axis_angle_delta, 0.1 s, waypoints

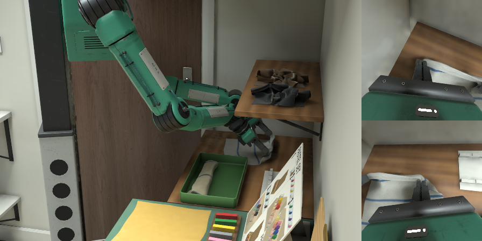R 670 -50 842, 70 -8 -71, -11 -99 -1, 2. L 739 121 843, 69 -12 -71, -16 -99 1, 2. Base. Camera 113 -1744 1629, 12 93 -35, 99 -13 -1

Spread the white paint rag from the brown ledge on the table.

right position: 1.0 -0.7 -0.5; rotation: -0.35 -0.21 -0.91 1.0; gripper: 0.0
left position: 1.1 -0.2 -0.4; rotation: 0.27 -0.66 0.70 0.7; gripper: 0.0
base: 0.0 0.0 0.0
